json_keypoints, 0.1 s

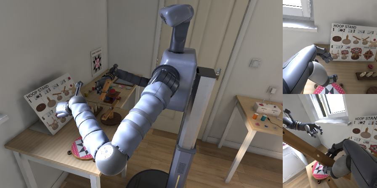R 477 -58 1112, -45 73 -51, 79 60 16, 25, tips 15 26 124, 24 66 125, 6 65 125, -11 42 56, -22 42 51. L 538 204 1120, 15 -66 -74, -97 -25 2, 42, tips 15 -18 124, 24 -75 125, 6 -75 125, -10 -40 66, -21 -39 59. Base. Camera 23 831 1650, 19 -86 -48, -96 -26 8
{"right": {"points": [531.1, -145.9, 1173.4, 459.4, -71.3, 1108.6, 494.5, -44.7, 1115.7], "thumb": [15.4, 25.9, 124.2], "index": [23.7, 65.8, 125.1], "middle": [6.1, 65.1, 125.2], "ring": [-10.5, 42.5, 55.9], "little": [-22.0, 41.9, 51.2]}, "left": {"points": [519.3, 282.9, 1208.9, 507.8, 196.3, 1121.0, 567.6, 211.9, 1119.7], "thumb": [14.7, -18.3, 124.1], "index": [23.7, -75.2, 125.3], "middle": [6.2, -75.0, 125.4], "ring": [-9.7, -39.8, 66.1], "little": [-21.0, -38.7, 59.2]}, "base": [0.0, 0.0, 0.000]}

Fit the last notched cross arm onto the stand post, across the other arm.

{"right": {"points": [533.7, -142.4, 1170.7, 467.8, -75.2, 1094.7, 488.6, -54.9, 1100.5], "thumb": [17.4, 48.8, 117.2], "index": [22.4, 55.3, 122.2], "middle": [5.5, 52.7, 120.3], "ring": [-10.3, 42.4, 55.9], "little": [-21.6, 41.7, 51.4]}, "left": {"points": [518.9, 286.1, 1203.4, 509.3, 204.0, 1111.1, 569.0, 219.9, 1111.4], "thumb": [14.8, -18.4, 124.1], "index": [23.3, -76.1, 125.3], "middle": [5.7, -75.2, 125.3], "ring": [-9.8, -39.8, 66.1], "little": [-20.7, -38.6, 59.2]}, "base": [0.1, 0.0, 0.000]}
